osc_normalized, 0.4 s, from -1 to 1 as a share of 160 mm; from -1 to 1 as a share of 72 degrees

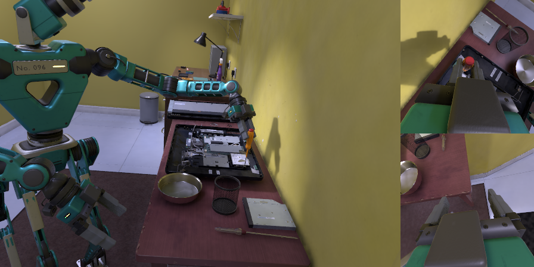R 582 -27 86, 48 57 -67, 72 -69 -6, 94. L 545 563 164, 67 -22 -71, -32 -95 0, 24. Camera 1057 -265 549, -63 68 -38, 71 70 8

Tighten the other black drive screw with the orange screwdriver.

[0.000, 0.000, 0.000, 0.000, 0.000, 0.000, -1.00, 0.016, -0.009, 0.021, 0.001, 0.002, 0.361, 1.00]
